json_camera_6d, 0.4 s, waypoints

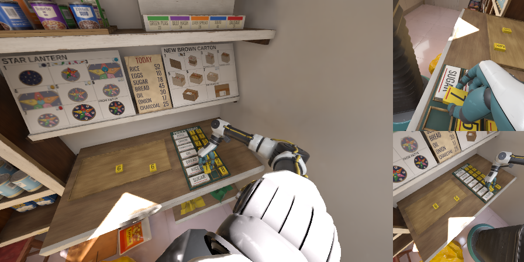R 55 197 697, 9 97 22, -97 14 -19, 17, tips 15 25 124, 15 69 125, 7 45 63, -10 42 56, -22 42 51. Base. Head -45 40. Camera 660, 0 -76 -65
{"arm": {"position": [0.055, 0.197, 0.697], "rotation": [0.218, 0.195, -0.956, -0.971, 0.138, -0.193], "gripper": 0.017, "thumb": [0.015, 0.025, 0.124], "index": [0.015, 0.069, 0.125], "middle": [0.007, 0.045, 0.063], "ring": [-0.010, 0.042, 0.056], "little": [-0.022, 0.042, 0.051]}, "base": [0.000, 0.000, 0.000], "head": [-0.785, 0.699]}

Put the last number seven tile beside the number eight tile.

{"arm": {"position": [0.098, 0.202, 0.690], "rotation": [0.324, 0.170, -0.930, -0.933, 0.217, -0.286], "gripper": 0.002, "thumb": [0.016, 0.035, 0.122], "index": [0.016, 0.059, 0.123], "middle": [0.007, 0.045, 0.063], "ring": [-0.011, 0.042, 0.057], "little": [-0.021, 0.041, 0.052]}, "base": [0.000, 0.000, 0.000], "head": [-0.784, 0.699]}
